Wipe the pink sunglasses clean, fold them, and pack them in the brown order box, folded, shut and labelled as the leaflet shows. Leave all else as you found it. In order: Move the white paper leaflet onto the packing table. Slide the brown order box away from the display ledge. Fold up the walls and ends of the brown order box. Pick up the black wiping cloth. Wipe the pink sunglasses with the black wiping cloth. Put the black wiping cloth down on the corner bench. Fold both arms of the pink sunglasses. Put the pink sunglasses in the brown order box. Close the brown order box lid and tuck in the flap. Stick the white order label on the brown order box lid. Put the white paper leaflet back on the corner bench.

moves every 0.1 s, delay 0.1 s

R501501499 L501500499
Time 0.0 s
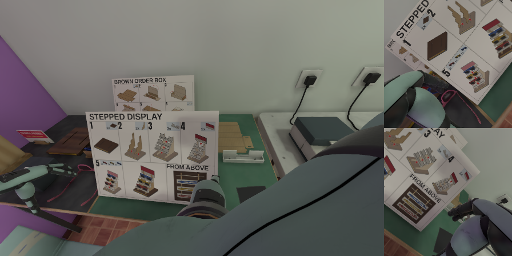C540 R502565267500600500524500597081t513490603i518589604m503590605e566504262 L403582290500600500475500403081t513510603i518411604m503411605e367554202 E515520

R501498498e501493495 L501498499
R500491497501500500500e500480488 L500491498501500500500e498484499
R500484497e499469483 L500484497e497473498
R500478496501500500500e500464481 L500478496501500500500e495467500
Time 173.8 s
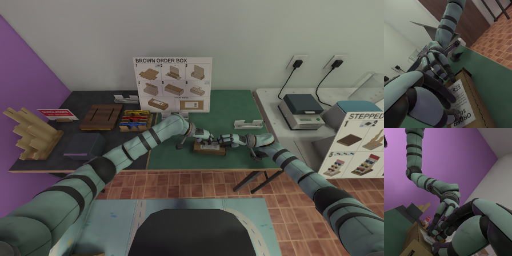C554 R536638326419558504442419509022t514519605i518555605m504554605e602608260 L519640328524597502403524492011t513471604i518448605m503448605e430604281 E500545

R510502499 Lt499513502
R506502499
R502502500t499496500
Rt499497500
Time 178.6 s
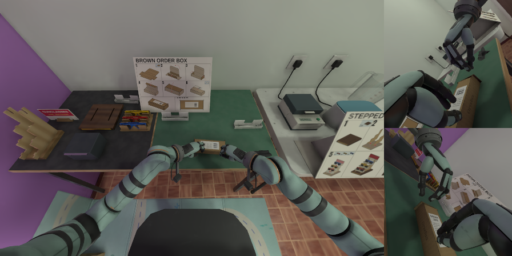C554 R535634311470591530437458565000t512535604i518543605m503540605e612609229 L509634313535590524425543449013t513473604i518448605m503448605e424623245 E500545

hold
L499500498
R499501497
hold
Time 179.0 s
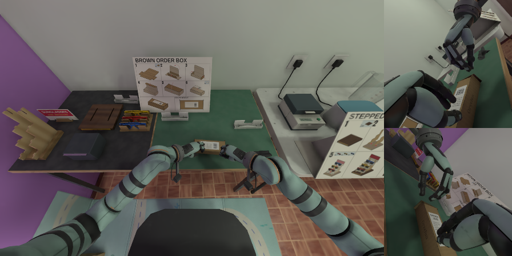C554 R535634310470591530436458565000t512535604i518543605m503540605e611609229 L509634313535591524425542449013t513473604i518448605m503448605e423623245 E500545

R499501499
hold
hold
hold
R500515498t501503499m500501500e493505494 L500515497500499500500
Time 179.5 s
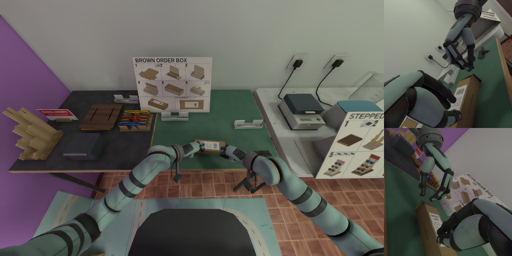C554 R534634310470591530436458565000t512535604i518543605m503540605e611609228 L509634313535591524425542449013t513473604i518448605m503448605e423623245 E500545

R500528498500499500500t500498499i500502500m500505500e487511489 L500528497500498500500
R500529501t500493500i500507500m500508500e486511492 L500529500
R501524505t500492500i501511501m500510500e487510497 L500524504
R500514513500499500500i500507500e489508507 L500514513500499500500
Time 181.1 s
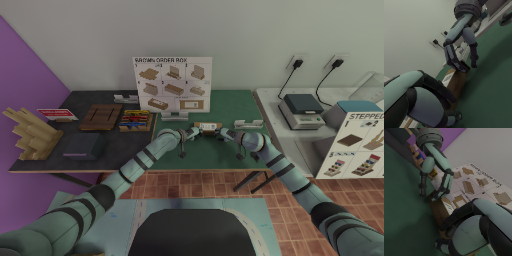C554 R535647341468591527431458559012t512527604i518551605m503551605e599613252 L510646342533591526430542443013t513473604i518448605m503448605e430617264 E500545

R500501525 L499500523
R500500525501499499500 L499500523500498500500
R500500525501498499500 L499500523500498500500
R501500525500498500500 L500501523
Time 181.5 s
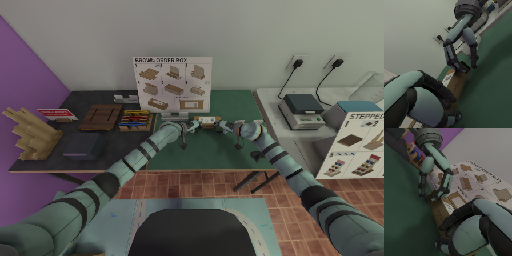C554 R535647353467591527430458558012t512527604i518551605m503551605e594610262 L510646353532591527431542441013t513473604i518448605m503448605e433612272 E500545

R501498521500499500500 L500498520501499500500
R500484503 L500484503500499500500
R500471487 L500472486500499500500
R499479486 L499479486
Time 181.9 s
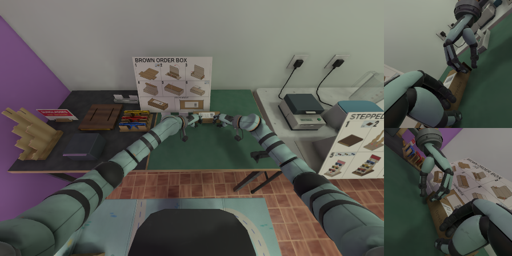C554 R535644360467591526429458557012t512527604i518551605m503551605e592607268 L510644359532591527432542440013t513473604i518448605m503448605e435608277 E500545

R499494493 L499493494
hold
hold
R500500500
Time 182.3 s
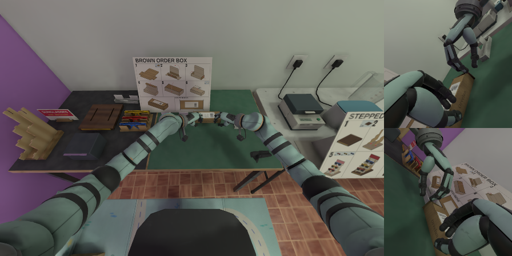C554 R535638357467591526429458557012t512527604i518551605m503552605e596606268 L510638357532591528432542440013t513473604i518448605m503448605e433610275 E500545

hold
R500499499 L500499498
R500499500 L500500498
hold
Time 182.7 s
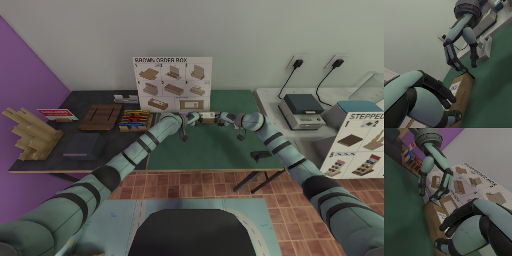C554 R535638357467591526429458557012t512527604i518551605m503552605e596606267 L510638357532591528432542440013t513473604i518448605m503448605e433610275 E500545

hold
L500500499
hold
R500497499t500495500i500505500m500505500 L497491498499499499500t500505500i500495500m500495500
R500492499 L492472496496498496500
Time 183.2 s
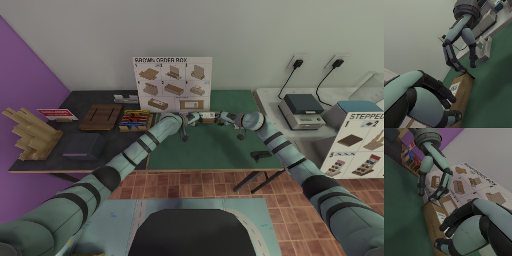C554 R535638357467591526429458557012t512527604i518551605m503552605e596606267 L510638357532591528432542440013t513473604i518448605m503448605e433610275 E500545

R500487499 L485464492491496492500t500504500i500496500
R501486499 L476473486486493488500
R501486499 L469484483482492485500
R500486499 L467489482481491483500
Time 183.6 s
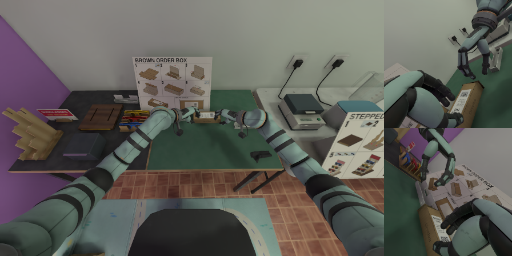C554 R536633357467591526429458556021t512522604i518556605m503556605e598604268 L504626353540590519441541430022t513478604i518443605m503444605e426610273 E500545

R501487499 L467490482480491482500
R503487500 L467490482480491483500e478503481
R504487500 L468490482480491483500
R505487499 L468491482480491483500
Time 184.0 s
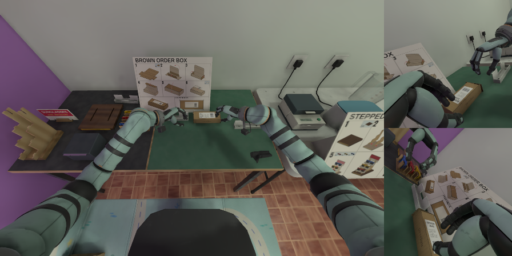C554 R537627357467591526429458557021t512522604i518556605m503556605e600602269 L490620345561579501462530413022t513478604i518443605m503443605e416612264 E500545

R506487499 L468491482481491483500
R506487499 L467491481481490483500
R506488499 L467491481480491483500
R506488499 L468491481480491482500
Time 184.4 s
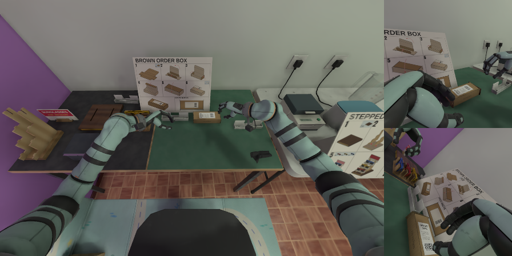C554 R539621357467591526429458557021t512522604i518556605m503556605e603600269 L477615337580560491481510402022t513478604i518443605m503443605e405612254 E500545

R505488499 L469491481480491482500e481496475
R506488499 L469491480481491483500
R507487499 L469491480481491483500
R506487499 L469491480481491483500
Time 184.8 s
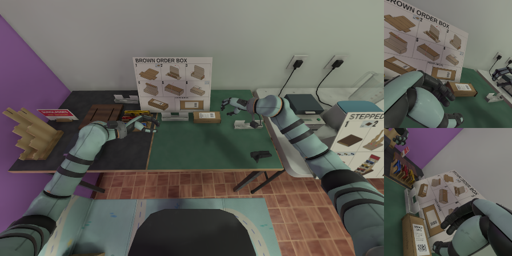C554 R542616358467591526429458557021t512522604i518556605m503556605e606597270 L465610329592537489493487401022t513478604i518443605m503443605e397610242 E500545

R506488499 L469492480481491483500
R507488499 L469492480481491483500
R506490500 L476493484484493486500
L489497492492497493500
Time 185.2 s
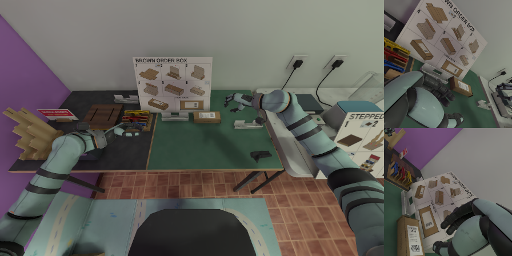C554 R545609358467591526429458557021t512522604i518556605m503556605e608594270 L449604320600506498501456410022t513478604i518443605m503443605e389606228 E500545

L498500498
L500501500
hold
R500500498
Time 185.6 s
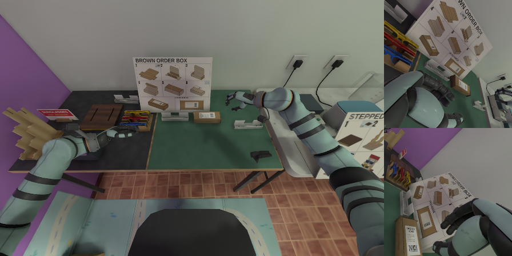C554 R546608358467591526429458557021t512522604i518556605m503556605e609594271 L446603318600500501501450413022t513478604i518443605m503443605e387604226 E500545

hold
R500499499e502495502
R499497499501499502500e503495502
R497493498502498505500e502497501
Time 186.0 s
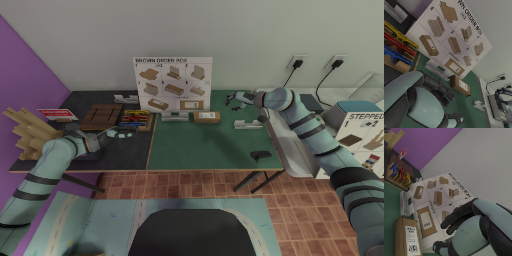C554 R545608358467591526429458556021t512522604i518556605m503556605e609593271 L446603318600500501501450413022t513478604i518443605m503443605e387604226 E500545

R496488498503498507500e502498500
R496483498504498509500e503497499
R496478497505498511500e504497498
R496473497506499513500e505497498
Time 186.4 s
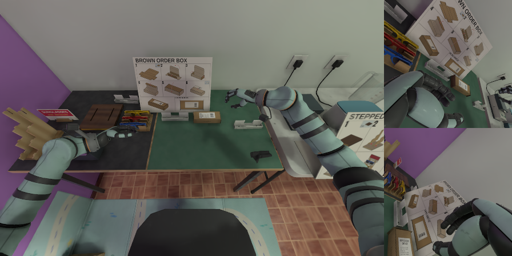C554 R544603357459587528431450553021t512522604i518556605m503556605e610592270 L446603318600500501501450413022t513478604i518443605m503443605e387604225 E500545

R497468497507500516500e506496497
R499464497508500518500e506496496
R503460498508501520500e506496496
R507457499507503521500e506496496
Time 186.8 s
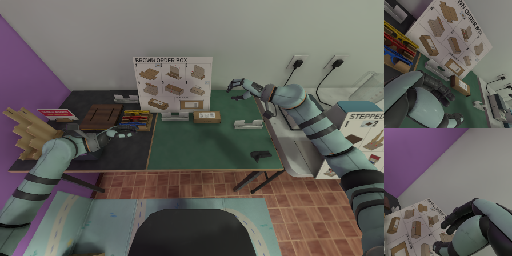C554 R542587357439571537446430546021t512522604i518556605m503556605e613591268 L446603318600500501501450413022t513478604i518443605m503443605e387604225 E500545

R511455499506505522500e507495495
R516455500505507523500e507495495
R521457502503509523500e507495495
R526460504500511523500e507494494
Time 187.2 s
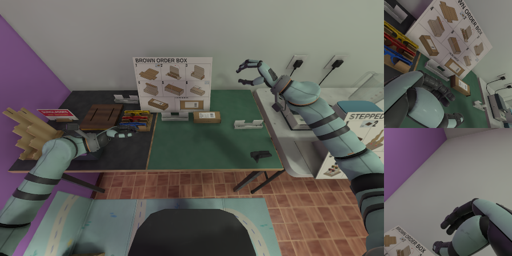C554 R545569357425548545471414542022t512522604i518556605m503556605e616589265 L446603318600500501500450413022t513478604i518443605m503443605e387604225 E500545

R529466504497512523500e508494494
R531473505494513521500e508493494
R530481506490513519500
R528489505486511517500e507492494
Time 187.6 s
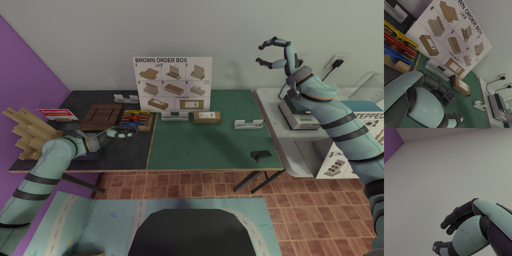C554 R557552359422523558508412546022t512522604i518556605m503556605e620586262 L446603318600500501500450413022t513478604i518443605m503443605e387604226 E500545

R525498503482509514500e508491493
R519506501479507511500e508491493
R514514497477505508500e508490494
R512520494474503506500e509489492
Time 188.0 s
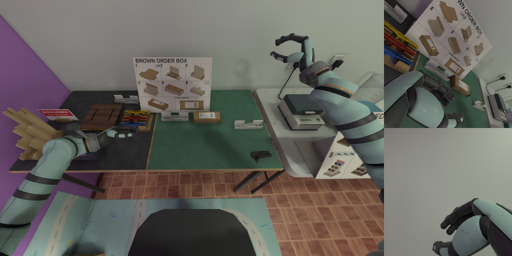C554 R569549362427522564537433565022t512522604i518556605m503556605e624583258 L446603319600500501501450413022t513478604i518443605m503443605e387604226 E500545

R515526491472501504500e510486491
R520530488470500503500e512483489
R522532483469500503500e512480488
R519528478469498502500e511479488
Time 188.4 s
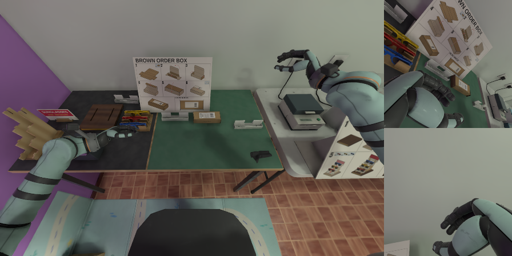C554 R575558359426539555543463583022t512522604i518556605m503556605e628578253 L446603318600500501500450413022t513478604i518443605m503443605e387604226 E500545

R514523472471495502500e510479489
R509518468474492502500e509480490
R505511466476490502500e508479491
R502505466479488502500e506480494
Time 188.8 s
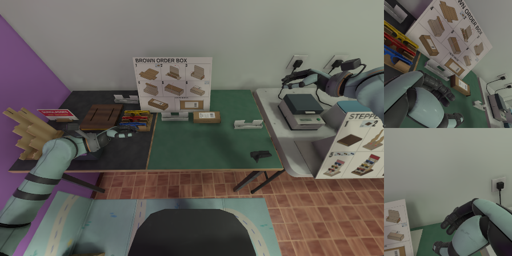C554 R583571346422557526537509592022t512522604i518556605m503557605e632571247 L446603318600500501501450413022t513478604i518443605m503443605e387604226 E500545

R500501466482487503500e505482494
R498498468485487503500e504484495
R498495471487488503500e503485497
R498493474490489503500e503486496
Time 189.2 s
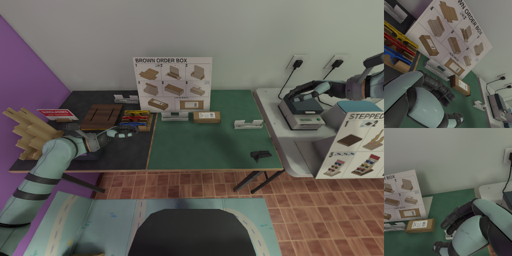C554 R583572331418557495519535591022t512522604i518556605m503557605e635564243 L446603319600500501501450413022t513478604i518443605m503443605e387604226 E500545

R497493477492490503500e502488498
R497493481494491503500
R499494485495493502500
R499497490497495501500
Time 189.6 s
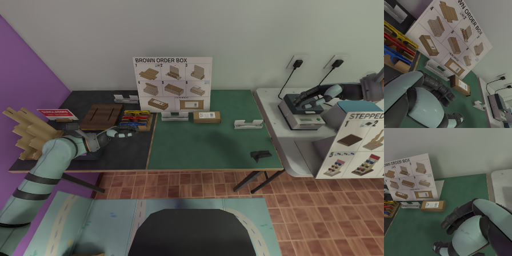C554 R582569320418552476504547588022t512522604i518556605m503557605e636560241 L446603319600500501501450413022t513478604i518443605m503443605e387604226 E500545

R499498494
R499499497499499501500
hold
R500501499
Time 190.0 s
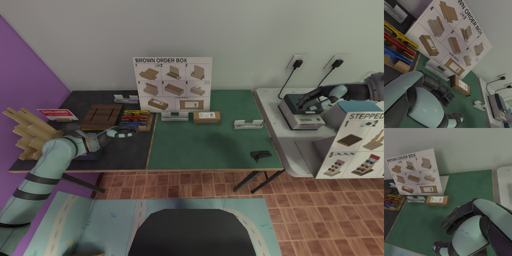C554 R582567317418550471499550587022t512522604i518556605m503557605e636558241 L446603319600500501501450413022t513478604i518443605m503443605e387604226 E500545

hold
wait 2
R499502499
hold
hold
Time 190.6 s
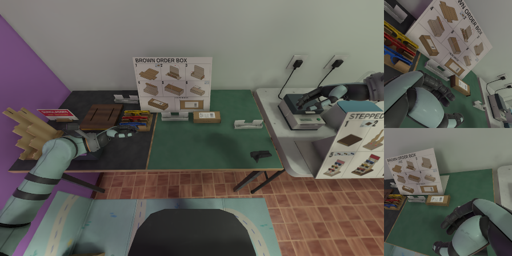C554 R582567317418549471499550586022t512522604i518556605m503557605e636558241 L446603319600500501501450413022t513478604i518443605m503443605e387604226 E500545

hold
B500498500
B500494500
B499487500
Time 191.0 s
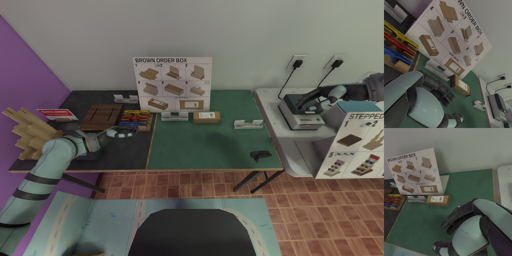C554 R582568317418550471499550586022t512522604i518556605m503557605e636559241 L446603319600500501500450413022t513478604i518443605m503443605e387604226 E500545

B499480500
R504502498 B499473501
B498466501
B498459500
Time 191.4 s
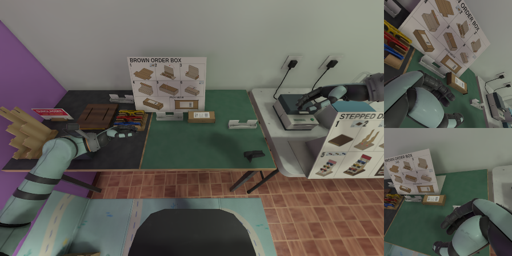C554 R582568317418549471499550587022t512522604i518556605m503557605e634559241 L446603319600500500500450413022t513478604i518443605m503443605e385604226 E500545

B498454501
B497450502
B497445501
B497441501
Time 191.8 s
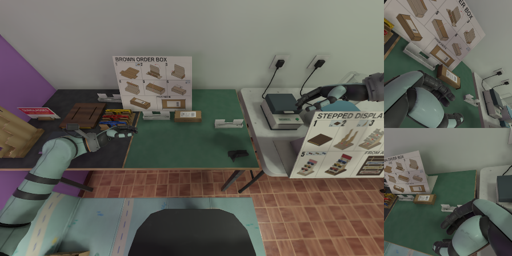C554 R582567317418550471499550586022t512522604i518556605m503557605e634558240 L447603318600500501500450413022t513478604i518443605m503443605e385604226 E500545

B497437501
B497434501
B497432502
B496431502
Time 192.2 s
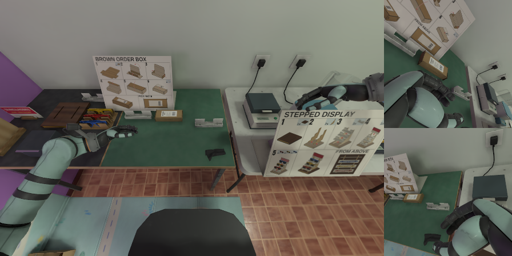C554 R582568317418549471499550586022t512522604i518556605m503557605e636559241 L446603319600500501501450413022t513478604i518443605m503443605e387604226 E500545

B496429502
B497429501
B497430501
B496431502
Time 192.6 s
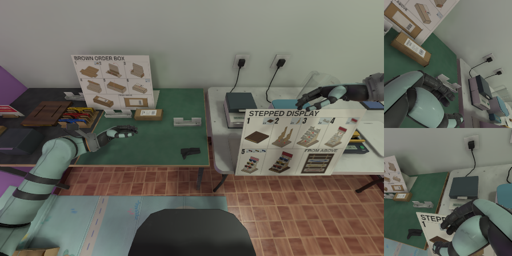C554 R582568317418549471499550587022t512522604i518556605m503557605e632559241 L446603319600500501501450413022t513478604i518443605m503443605e383604226 E500545

B496433502
B497436501
B497439501
B497443501
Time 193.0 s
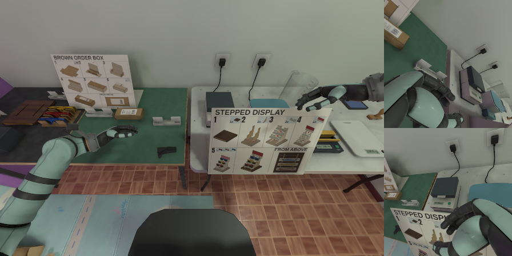C554 R582568317418549471499550587022t512522604i518556605m503557605e632559241 L446603319600500501501450413022t513478604i518443605m503443605e383604226 E500545

B498447501
B498452501
B498458501
B498465501
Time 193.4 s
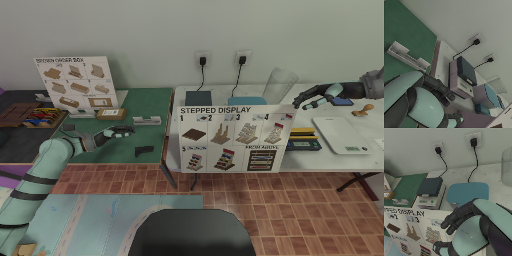C554 R576569317417548471498550586022t512522604i518556605m503557605e623556242 L440601318600502501501450413022t513478604i518443605m503443605e374603225 E500545

B498471501
B499476501
Le502502507 B499483500
B499490500
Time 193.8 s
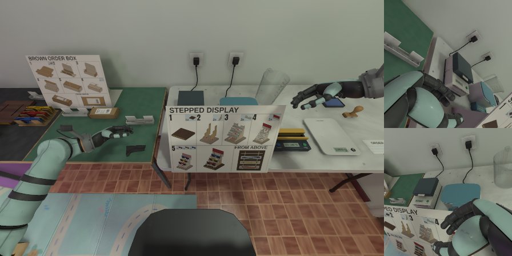C554 R576567317418550471499550587022t512522604i518556605m503557605e630555242 L440602318600500501500450413022t513478604i518443605m503443605e381603225 E500545

hold
hold
R494499500
hold
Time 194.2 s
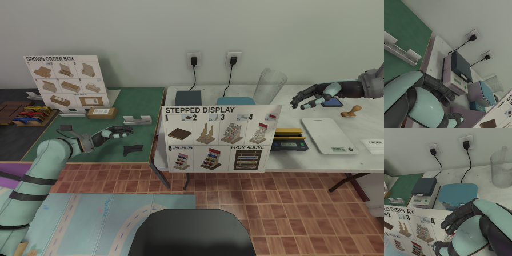C554 R575567317418550471499550587022t512522604i518556605m503557605e629555242 L440602318600500501501450413022t513478604i518443605m503443605e381604224 E500545

hold
hold
hold
hold
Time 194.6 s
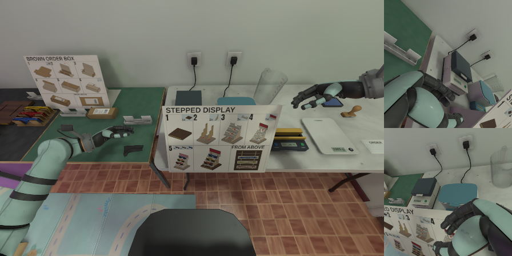C554 R576567317418549471499550587022t512522604i518556605m503557605e629556242 L440602318600500501501450413022t513478604i518443605m503443605e381604225 E500545

R505520496500504507500 L509506494
R515540494500508514500 L523511490
R520547492500510516500 L529512489
R518547492500510515500 L528512491
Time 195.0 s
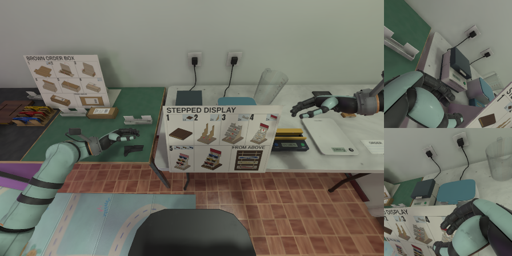C554 R581578315410537477499550587022t512522604i518556605m503557605e629565236 L448604316600500501501450413022t513478604i518443605m503443605e383606223 E500545

R516546493500509515500e482551475 L526514494e516514507
R515546494500509515500e479548480 L524515498e518516510
R513547495500509515500e477542484 L523514504500501500500e518515517
R510546497499509515500e477537491 L521512509
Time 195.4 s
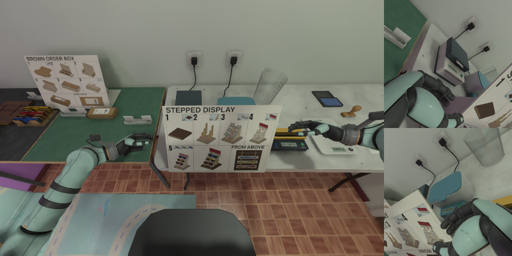C554 R587595314402517490499549587022t512522604i518556605m503557605e622587224 L458609314600500501501450413022t513478604i518443605m503443605e388610223 E500545

R497538506499506510500 L519509509
R483527515500503505500 L518507505
R475515513500502502500 L516505502
R473506505 L515503500
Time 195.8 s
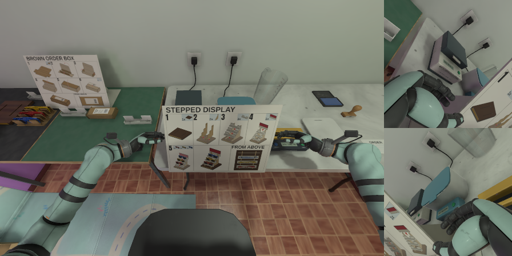C554 R587611316400500499499550587022t512522604i518556605m503557605e613600223 L468612318600500500500450413022t513478604i518443605m503443605e393614229 E500545

R473501500 L515502499
R475500499 L514502499
R484500500 L507502499
R494500500
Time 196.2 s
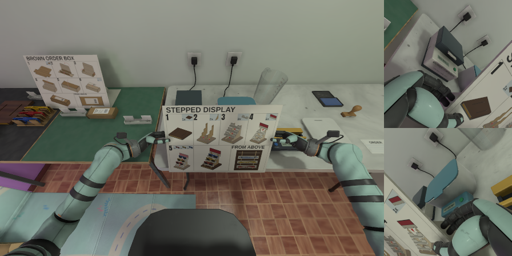C554 R576612318400500500500550587022t512522604i518556605m503557605e610603224 L476612318600500500500450413022t513478604i518443605m503443605e397616231 E500545

hold
hold
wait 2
L497504500
R497500500
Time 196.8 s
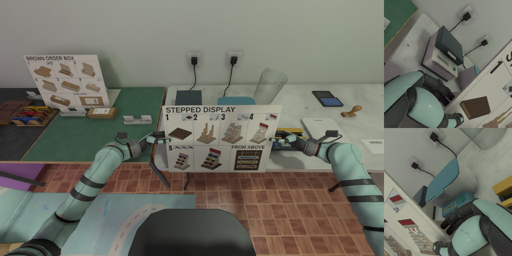C554 R575612318400500500500550587022t512522604i518556605m503557605e610604223 L476612318600500500500450413022t513478604i518443605m503443605e397617231 E500545

L497503500
hold
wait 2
Rt500504500i500495500m500496500 Lt500495500i500505500m500504500
hold
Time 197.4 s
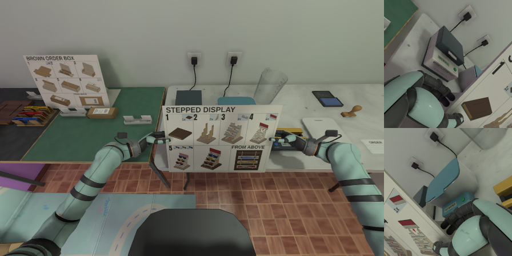C554 R575612318400500500500550587022t512522604i518556605m503557605e610604224 L476612318600500500500450413022t513478604i518443605m503443605e397616231 E500545

Ri500495500m500496500 Li500505500m500504500
Rt500503500i500495500m500496500 Lt500496500i500505500m500504500
Rt500498500i500495500m500496500 Lt500496500i500505500m500504500
Ri500495500m500496500 Li500505500m500504500
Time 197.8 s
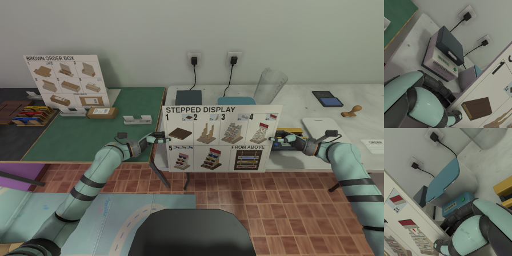C554 R575612318400500500500550587013t512525604i518551605m503552605e610604224 L476612318600500500500450413013t513473604i518449605m503448605e397616231 E500545

Ri500494500m500495500 Lt500501500i500505500m500505500
Ri500494500m500495500 Li500505500m500505500
Rm500495500 Li500505500m500505500
Rm500495500 Lt500501500m500505500
